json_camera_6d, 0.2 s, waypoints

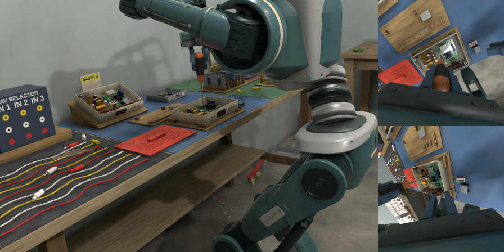R 157 -195 1371, -34 90 -26, 52 41 75, 20. L 36 -206 1264, 9 95 30, 98 -14 15, 29. Base. Camera 376, -8 -95 -31
{"right": {"position": [0.157, -0.195, 1.371], "rotation": [-0.785, -0.126, 0.607, 0.516, 0.409, 0.753], "gripper": 0.020}, "left": {"position": [0.036, -0.206, 1.264], "rotation": [-0.189, -0.281, 0.941, 0.978, -0.144, 0.153], "gripper": 0.029}, "base": [0.000, 0.000, 0.000]}

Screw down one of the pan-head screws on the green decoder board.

{"right": {"position": [0.157, -0.195, 1.371], "rotation": [-0.785, -0.126, 0.607, 0.516, 0.409, 0.753], "gripper": 0.020}, "left": {"position": [0.038, -0.204, 1.264], "rotation": [0.316, -0.319, 0.894, 0.944, 0.014, -0.329], "gripper": 0.000}, "base": [0.000, 0.000, 0.000]}
